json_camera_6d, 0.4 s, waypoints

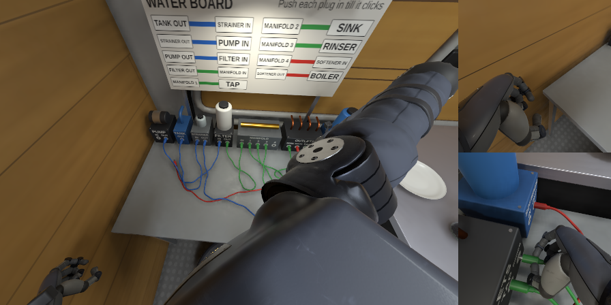R 455 2 821, -15 8 99, 95 30 12, 2, tips 15 34 106, 19 57 108, 7 45 63, -10 43 56, -22 42 51. L -394 326 444, 21 14 97, 90 35 -25, 14, tips 17 -27 106, 17 -67 108, 7 -43 75, -10 -40 66, -22 -39 59. Base. Head -43 54. Camera 703, 0 -58 -81
{"right": {"position": [0.455, 0.002, 0.821], "rotation": [0.288, -0.950, 0.118, 0.946, 0.301, 0.121], "gripper": 0.002, "thumb": [0.015, 0.034, 0.106], "index": [0.019, 0.057, 0.108], "middle": [0.007, 0.045, 0.063], "ring": [-0.010, 0.043, 0.056], "little": [-0.022, 0.042, 0.051]}, "left": {"position": [-0.394, 0.326, 0.444], "rotation": [0.373, -0.926, 0.053, 0.903, 0.349, -0.252], "gripper": 0.014, "thumb": [0.017, -0.027, 0.106], "index": [0.017, -0.067, 0.108], "middle": [0.007, -0.043, 0.075], "ring": [-0.010, -0.040, 0.066], "little": [-0.022, -0.039, 0.059]}, "base": [0.000, 0.000, 0.000], "head": [-0.753, 0.948]}

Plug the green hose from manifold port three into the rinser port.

{"right": {"position": [0.455, 0.009, 0.817], "rotation": [0.235, -0.965, 0.113, 0.955, 0.251, 0.159], "gripper": 0.006, "thumb": [0.016, 0.031, 0.107], "index": [0.019, 0.059, 0.108], "middle": [0.007, 0.044, 0.063], "ring": [-0.010, 0.044, 0.056], "little": [-0.021, 0.042, 0.051]}, "left": {"position": [-0.394, 0.326, 0.445], "rotation": [0.373, -0.926, 0.053, 0.903, 0.349, -0.252], "gripper": 0.014, "thumb": [0.017, -0.027, 0.106], "index": [0.017, -0.066, 0.108], "middle": [0.007, -0.043, 0.075], "ring": [-0.010, -0.040, 0.066], "little": [-0.021, -0.039, 0.059]}, "base": [0.000, 0.000, 0.000], "head": [-0.750, 0.948]}
